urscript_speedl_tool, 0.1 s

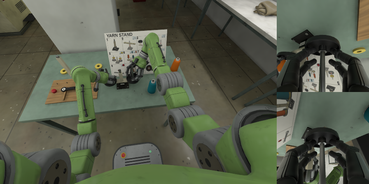R -44 563 473, -47 77 -44, 68 0 -74, 34, tips 18 -25 147, 18 25 147, -18 25 146, -18 -25 147. L -193 563 470, 26 77 59, -91 0 41, 34, tips 18 25 146, 18 -25 146, -18 -25 147, -18 25 146. Base. Camera 646, 0 85 53, 100 0 0

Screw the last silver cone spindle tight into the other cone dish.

speedl(in_tool([0.000, 0.000, 0.000, 0.00, 0.00, 0.00]), a=5) # right
rq_move(186) # right
set_thumb([0.000, 0.000, 0.000]) # right
set_index([0.000, 0.000, 0.000]) # right
set_middle([0.000, 0.000, 0.000]) # right
set_ring([0.000, 0.000, 0.000]) # right
speedl(in_tool([0.000, 0.000, 0.000, 0.00, 0.00, 0.00]), a=5) # left
rq_move(185) # left
set_thumb([0.000, 0.000, 0.000]) # left
set_index([0.000, 0.000, 0.000]) # left
set_middle([0.000, 0.000, 0.000]) # left
set_ring([0.000, 0.000, 0.000]) # left
set_base([0.000, 0.000, 0.00])
